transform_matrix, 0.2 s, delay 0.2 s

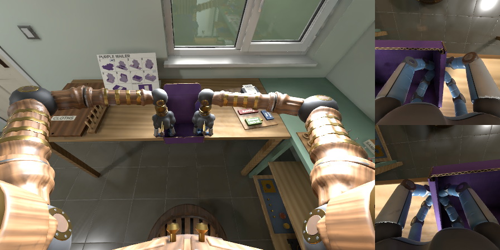R 618 -92 840, 0 0 -100, 75 66 0, 12, tips 0 -19 171, 13 1 170, 4 12 169, -12 -5 169. L 608 129 850, 1 -1 -100, -74 67 -1, 29, tips 0 29 174, 19 -3 173, 3 -19 174, -26 2 174. Base. Head 0 52. Camera 111 0 1563, 61 0 -79, 0 -100 0
right matrix: -0.659 0.752 0.001 0.618 0.752 0.659 0.000 -0.092 -0.001 0.001 -1.000 0.840; gripper: 0.012; thumb: 0.000 -0.019 0.171; index: 0.013 0.001 0.170; middle: 0.004 0.012 0.169; ring: -0.012 -0.005 0.169
left matrix: -0.669 -0.743 0.007 0.608 -0.743 0.669 -0.010 0.129 0.003 -0.012 -1.000 0.850; gripper: 0.029; thumb: 0.000 0.029 0.174; index: 0.019 -0.003 0.173; middle: 0.003 -0.019 0.174; ring: -0.026 0.002 0.174
base: 0.000 0.000 0.000
head: -0.001 0.907

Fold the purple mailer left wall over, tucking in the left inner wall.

right matrix: -0.655 0.755 -0.002 0.617 0.755 0.655 -0.003 -0.092 -0.001 -0.004 -1.000 0.832; gripper: 0.000; thumb: 0.000 -0.007 0.164; index: -0.007 -0.001 0.156; middle: -0.001 -0.007 0.156; ring: 0.004 0.000 0.157
left matrix: -0.675 -0.738 -0.002 0.607 -0.737 0.674 0.050 0.131 -0.036 0.035 -0.999 0.843; gripper: 0.005; thumb: 0.000 0.021 0.171; index: 0.005 0.000 0.165; middle: 0.000 -0.004 0.165; ring: -0.011 0.000 0.166
head: -0.003 0.907
